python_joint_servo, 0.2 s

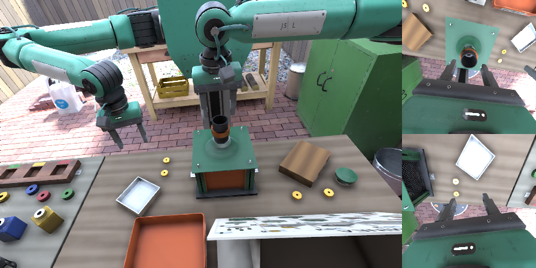R joints 103 60 -107 125 -88 81 -130, 465 -267 999, 1 0 -100, 25 -97 0, 65. L joints 97 21 -86 110 99 -94 90, 474 5 1085, -1 -1 -100, 0 -100 1, 61. Torso joints 658. Base. Camera 912 -6 1392, -75 -8 -65, 0 99 -12
right.servo_j([1.796, 1.049, -1.863, 2.187, -1.541, 1.422, -2.274])
right.gripper.move(0.065)
left.servo_j([1.695, 0.370, -1.500, 1.921, 1.725, -1.633, 1.564])
left.gripper.move(0.061)
torso.move(0.658)
base.move(0.000, 0.000, 0.000)

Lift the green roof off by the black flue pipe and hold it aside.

right.servo_j([1.796, 1.048, -1.862, 2.187, -1.541, 1.422, -2.273])
